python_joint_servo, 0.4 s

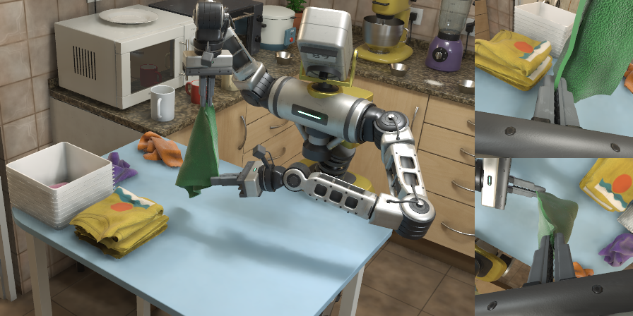R joints 144 13 -121 63 -38 103 -11, 448 -101 352, 0 0 -100, 79 -61 0, 4. L joints 66 40 -72 117 -116 25 12, 451 -55 151, 36 -90 -24, -93 -38 0, 3. Torso joints 393. Base. Camera 1507 774 906, -72 -52 -46, -61 79 6
right.servo_j([2.518, 0.228, -2.118, 1.095, -0.658, 1.802, -0.197])
right.gripper.move(0.004)
left.servo_j([1.160, 0.696, -1.252, 2.042, -2.029, 0.434, 0.206])
left.gripper.move(0.003)
torso.move(0.393)
base.move(0.000, 0.000, 0.000)

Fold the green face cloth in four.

right.servo_j([2.519, 0.227, -2.117, 1.098, -0.657, 1.801, -0.193])
right.gripper.move(0.000)
left.servo_j([1.214, 0.723, -1.289, 2.043, -1.915, 0.429, 0.123])
left.gripper.move(0.000)
